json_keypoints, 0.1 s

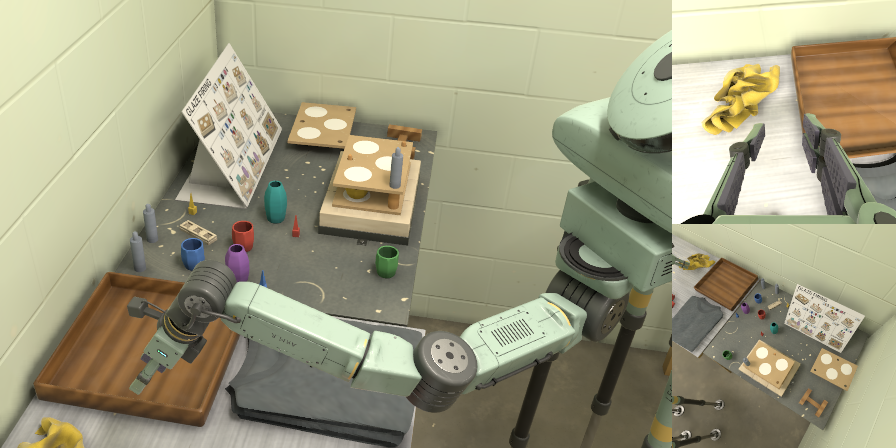R 946 -237 193, 35 -36 -86, -71 -71 1, 48. Base. Camera 1120 688 1158, -40 -70 -59, -88 47 3
{"arm": {"points": [904.0, -193.5, 296.8, 970.1, -212.8, 192.9, 922.0, -260.7, 193.3]}, "base": [0.0, 0.0, 0.000]}

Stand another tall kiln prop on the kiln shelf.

{"arm": {"points": [903.5, -195.7, 296.9, 969.8, -214.6, 192.9, 921.6, -262.6, 193.1]}, "base": [5.7, -32.8, -0.091]}
